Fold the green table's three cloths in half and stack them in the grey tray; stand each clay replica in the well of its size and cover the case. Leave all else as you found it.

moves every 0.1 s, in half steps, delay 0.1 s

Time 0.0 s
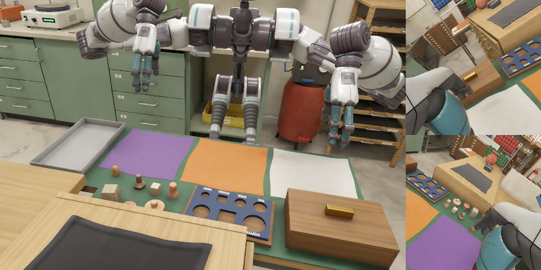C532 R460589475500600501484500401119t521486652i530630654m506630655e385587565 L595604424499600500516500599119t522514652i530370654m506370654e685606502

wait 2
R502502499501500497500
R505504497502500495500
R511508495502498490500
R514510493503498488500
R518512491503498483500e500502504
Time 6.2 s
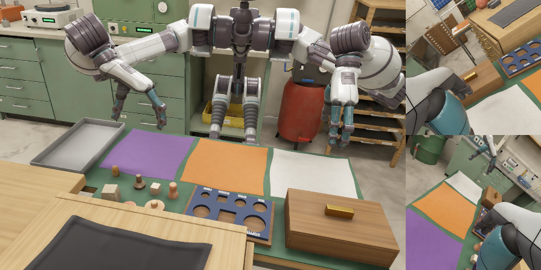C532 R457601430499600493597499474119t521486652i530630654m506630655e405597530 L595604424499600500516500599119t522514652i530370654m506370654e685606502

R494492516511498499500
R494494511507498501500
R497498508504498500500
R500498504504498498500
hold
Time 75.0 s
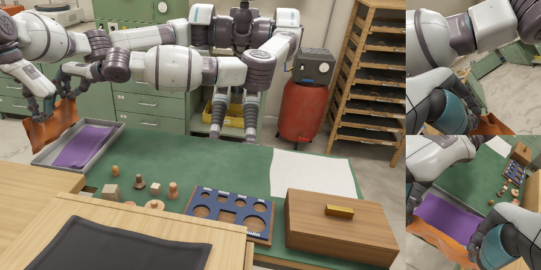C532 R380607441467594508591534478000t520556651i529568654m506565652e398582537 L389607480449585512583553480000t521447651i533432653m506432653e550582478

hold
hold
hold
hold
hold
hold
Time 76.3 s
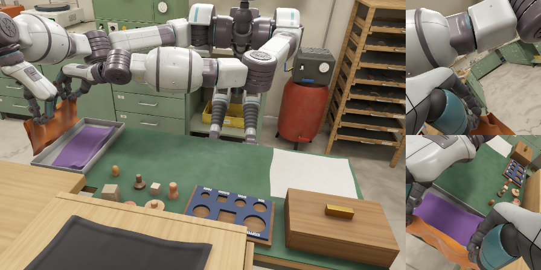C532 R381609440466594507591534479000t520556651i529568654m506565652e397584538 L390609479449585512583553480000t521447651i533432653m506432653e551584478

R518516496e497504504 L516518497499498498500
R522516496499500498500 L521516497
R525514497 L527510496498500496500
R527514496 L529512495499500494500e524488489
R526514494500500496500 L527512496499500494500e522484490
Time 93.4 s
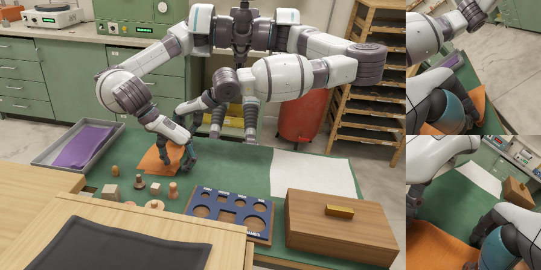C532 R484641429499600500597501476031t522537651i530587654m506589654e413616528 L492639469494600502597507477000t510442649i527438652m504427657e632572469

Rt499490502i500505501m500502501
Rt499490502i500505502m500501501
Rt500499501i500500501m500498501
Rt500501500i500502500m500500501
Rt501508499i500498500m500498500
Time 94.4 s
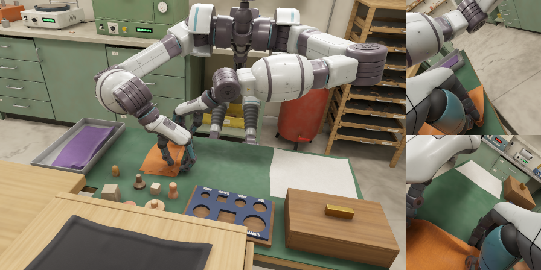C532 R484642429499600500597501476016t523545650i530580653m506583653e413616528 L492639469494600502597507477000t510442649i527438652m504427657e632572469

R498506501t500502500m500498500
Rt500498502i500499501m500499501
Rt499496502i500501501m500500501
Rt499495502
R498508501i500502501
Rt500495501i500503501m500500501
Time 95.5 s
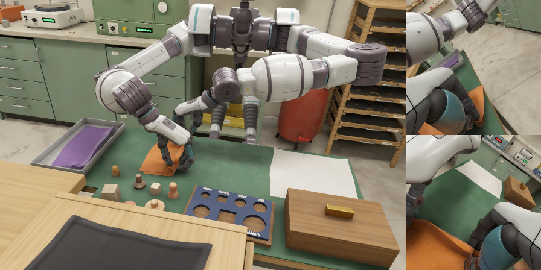C532 R484641429499600500597501476020t522538653i530577654m506581654e413616528 L492639469494600502597507477000t510442649i527438652m504427657e631572469

Ri500507502
Rt500493501i500506502
Ri500506502
Rt500501500i500506501
Rt500503500i500507501
Rt500504500i500502501m500498500
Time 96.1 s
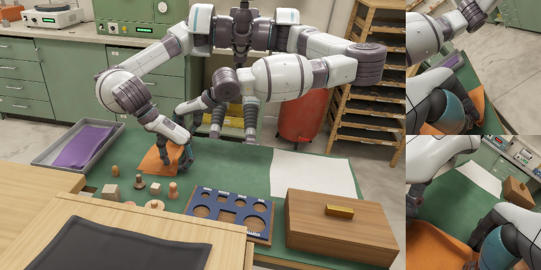C532 R483641429499600500597501476028t521532654i530580654m506581655e412616528 L492639469494600502597507477000t510442649i527438652m504427657e631572469

R500508500t500504499i500499500
Rt501509498i500496499m500497499
Rt501513497i500492498m500495498
R498506501t501516496i500489497m500494498
R498506501t501512496
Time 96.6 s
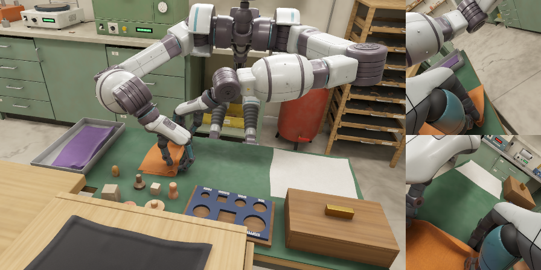C532 R484641429499600500597501476012t522544651i530576653m506577653e413616528 L492639469494600502597507477000t510442649i527438652m504427657e632572469

Rt501508497i500493498m500496499
R500504500
R500506500
Rt500505499i499495499m500498500
Rt500506499
Ri500495499m500497500
Rt501507498i500494498
Rt501508498i500493498m500496499
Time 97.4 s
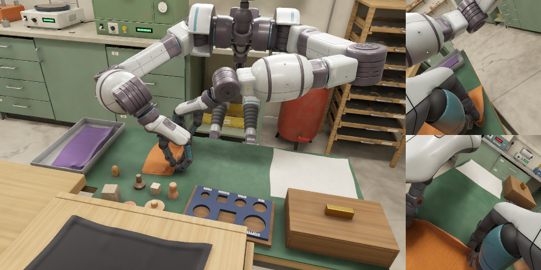C532 R483642429499600501597502476000t522550650i530570653m506572653e413616528 L492639469494600502597507477000t510442649i527438652m504427657e631572469

hold
hold
R500506500t501509497i500492498m500496499
hold
hold
Rt501510497i499492497m501496499
hold
hold
Ri500491497m500496498
Rt501511496
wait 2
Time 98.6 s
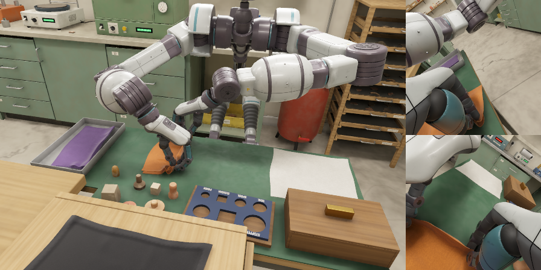C532 R484641429499600501597502476000t522550651i530569654m506570654e413616528 L492639469494600502597507477000t510442649i527438652m504427657e631572469

R498504501 L500498500t515477490i502514493m503517492
R498500501 L498496501t514481493i502512495m503515493
R496492502 L497492499t513483494i502510495
R495484503500498500500 L496488500t513485495i501508496m501514493
R493474503 L494480501t512486496i500507497m501514494
R493468503 L492476502499498498500t512488496i500506497m501513494
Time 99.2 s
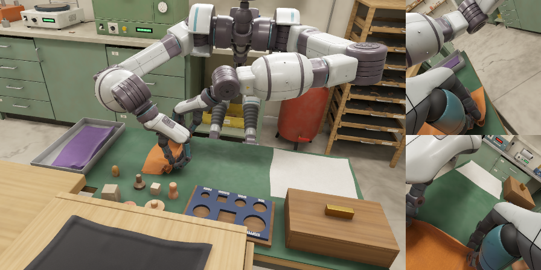C532 R482639430498600501597502477000t522550651i530569654m506570653e412614528 L492637469494600502597506477000t511442649i530438652m506426657e631571469

R492464502500498500500 L489472501e488478499
R487466501 L487472501t512489497i499505498e491476500
R486468502501500502500 L486470502i499505498m500513494e488484499
R483468501 L484468503501500502500e488486499
R481468502502500504500 L482468504t512490497e484482499
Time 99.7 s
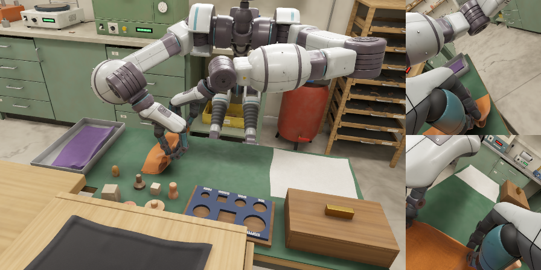C532 R479630430498600501597502478000t522550651i530569654m506570653e411610527 L488629469494600501597506478000t511443650i530438652m505426657e628566468

R479466503 L479468503
R479468503 L478468504
R478470504499500503500 L479468503501500502500
R479470503 L479468503
R479468503502500504500 L479468503
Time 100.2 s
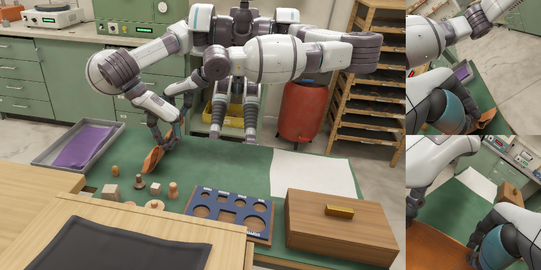C532 R474622431496600501597504478000t522550651i530569654m506569653e409606527 L483621470493600502597507478000t511443650i530439652m505426657e624562468

R479468503 L479468503499500503500
R478468501 L479468503500500504500i500504498e487488500
R479470503501500502500 L479470503e487488500
R479470503 L479470503502500504500e487490500
R479470503500502504500 L479470503503500505500e487492500
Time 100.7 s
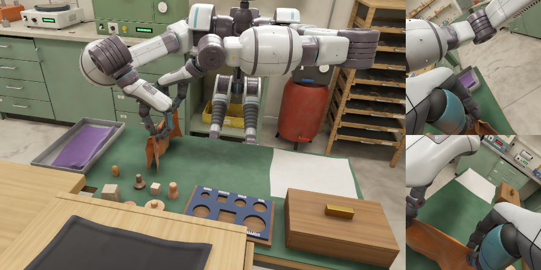C532 R468614432494600502597506478000t522550651i530569654m506569653e408602527 L478613471491600502597510478000t511443650i530439652m505426657e620559468

R478470501 L479470503
R479472503501500502500 L481472502500502504500
R479474503 L481474502500500504500
R483476501501500502500 L483478501
R487480500 L486482502501500502500
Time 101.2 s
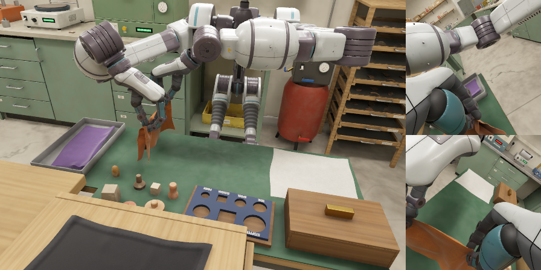C532 R463607433492600502597508477000t522550651i530569654m506569653e407598527 L472606472487599503597513478000t511443650i530439652m505426657e616557468

R492488502 L491486500
R494494501 L496492500
hold
hold
hold
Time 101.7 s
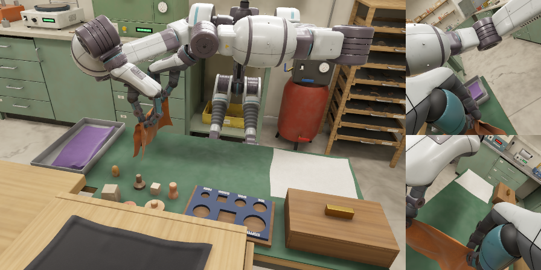C532 R462605433492600502597508477000t522550651i530569654m506569653e407596527 L471604472487599503596514477000t511443650i530439652m505426657e615557468

hold
hold
hold
hold
hold
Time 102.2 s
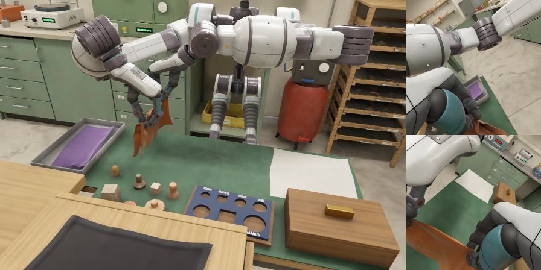C532 R462605433492600502597508477000t522550651i530569654m506569653e407596527 L471604472487599503596514477000t511443650i530439652m505426657e615557468

hold
hold
hold
hold
hold
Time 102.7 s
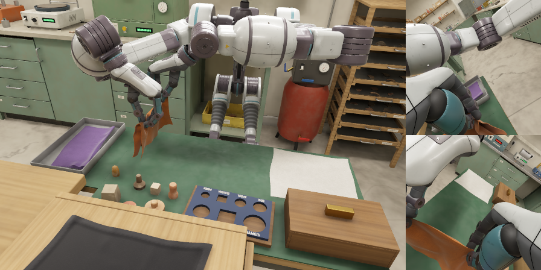C532 R462605433492600502597508477000t522550651i530569654m506569653e407596527 L471604472487599503596514477000t511443650i530439652m505426657e615557468

hold
R496500502 L496500500501500502500
R492500502 L489500501
R483498501501500502500 L483500501499498503500e489490501
R474498501 L475498503499496503500
R466496503501500502500 L467496505500494504500
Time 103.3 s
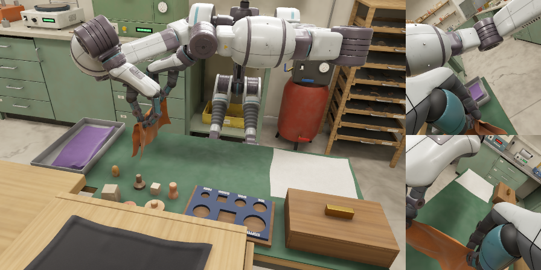C532 R459605433491600502597509477000t522550651i530569654m506569653e407596528 L469604472485599503596515478000t511443650i530439652m505426657e613556468

R460498504499500503500 L460500504500492504500
R455496503500500504500 L453500502500492504500
R452496505e485486511 L449498504501492506500e462488500
R449496504502500504500e485482511 L450498506501492506500
R447496505502500504500 L452498505499492507500
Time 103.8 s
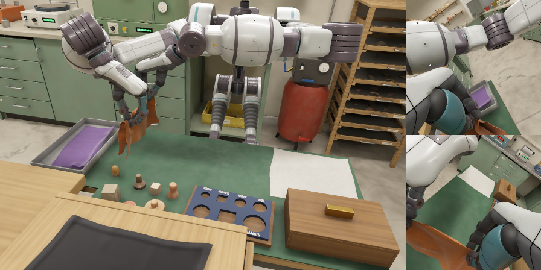C532 R450604434489599502597511478000t522550651i530569654m506569653e404594530 L458603473482598503597519484000t511443650i530439652m505426657e606554467

R451496503500500504500 L450496506499492507500
R449498504500500504500 L449500504499492507500
R449498504502498504500 L449500504501490506500e461484505
R449498504502498504500 L449500504501490506500e461480507
R451498503500500504500 L450498506499492507500e460480508
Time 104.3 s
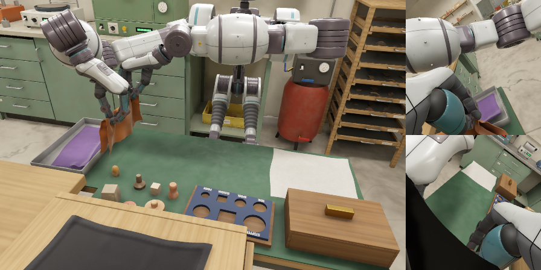C532 R436603435486599503597514478000t522550651i530569654m506569653e402592533 L445603474477597502597523492000t511443650i530439652m505426657e596552468

R451500503500500504500 L450500506498492505500
R449498504502500504500 L449496504499492507500
R450500506503500505500 L450500506499492507500
R449500504501500506500 L449502504500492509500e462490509
R451498503501500506500 L449500504500492509500e463486511
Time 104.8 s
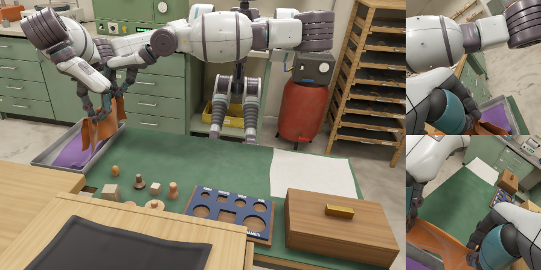C532 R422603436482598504596518479000t522550651i530569654m506569653e400589535 L430603475471596500596529500000t511443650i530439652m505426657e583548471

R449498504 L450500506498494510500e461486512
R449500504500500504500 L449498504498494510500e459486512
R449502504501498506500 L450502506498494510500e461492512
R449502504501498506500 L450502506498494510500e463512506
R449502504503500505500e499492503 L452504505498494510500e465538501
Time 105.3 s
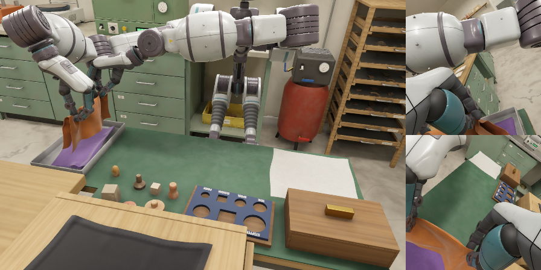C532 R408603437478598504595522479000t522550651i530569654m506569653e399587536 L417603477464593498593536505000t511443650i530439652m505426657e573547473

R449502504503500505500e497488504 L449504504501492511500e465556497
R450502502501500506500 L449502504501492511500e463562497
R451502503501500506500 L448504507498492510500e464568499
R452502505501500506500 L449502509498494510500e465574501
R452504507501498506500 L451506508498494510500t511490497
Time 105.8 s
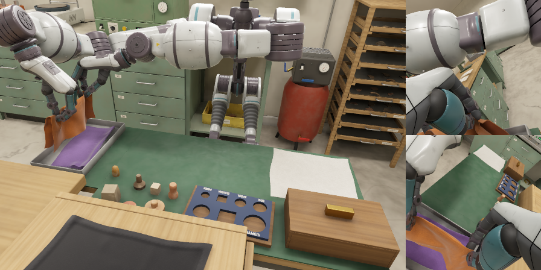C532 R395604438474596506594526480000t522550651i530569654m506569653e398584537 L404603478457590495589543511000t511443650i530439652m505426657e563562473

R454504506502496508500 L450506506499494512500
R456508505502496508500 L449510509497496512500
R462512504502498508500 L455516508498496510500
R469518504501498506500 L465518505497498508500
R479524503501498506500 L478522504498498505500
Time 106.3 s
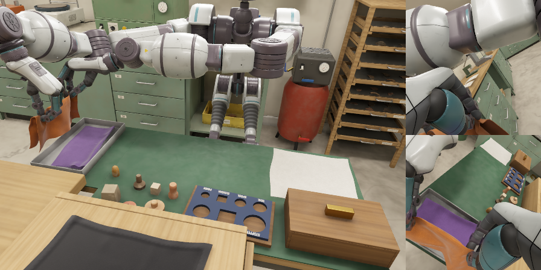C532 R384606440468595506593532482000t522550651i530569654m506569653e398583537 L391606480450586492585551514000t511443650i530439652m505426657e554573476

R487524501 L486524504498500505500e493528503
R494520501 L494522501
R496512502 L497514499
R498506501 L498506501
hold
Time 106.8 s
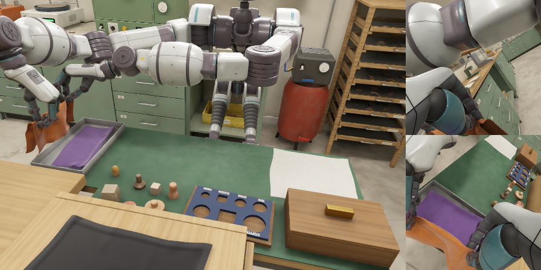C532 R381611440466594506592534483000t522550651i530569654m506569653e398584538 L388610480447585491584553513000t511443650i530439652m505426657e553578476

L500500500
hold
hold
hold
hold
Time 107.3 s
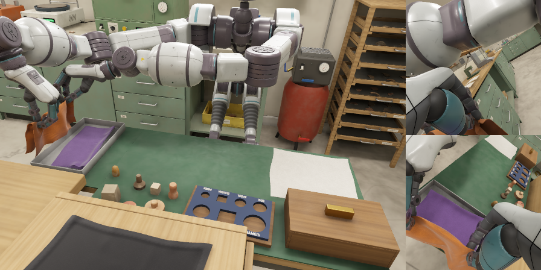C532 R381611440466594506592534483000t522550651i530569654m506569653e398584538 L388611480447585491583553513000t511443650i530439652m505426657e553578476

hold
R500502500 L502502499
R502506499 L502506499
R504510498 L504510498502500499500
R504512498 L504514498
R506516499 L507516497501502497500
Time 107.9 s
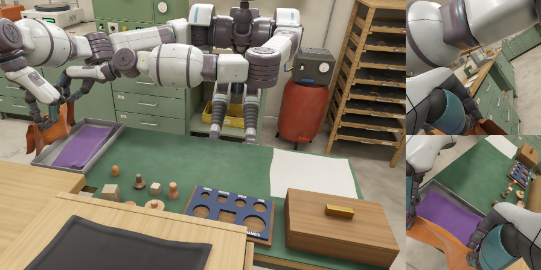C532 R381612440466594506592534483000t522550651i530569654m506569653e398585538 L389612480448585492584553514000t511443650i530439652m505426657e553579476

R511518499 L510518498500502496500
R516518497 L516516497500502496500
R520514495 L521516497500504496500
R524512495 L524512495502504495500
R527512496501502497500 L526510494502504495500
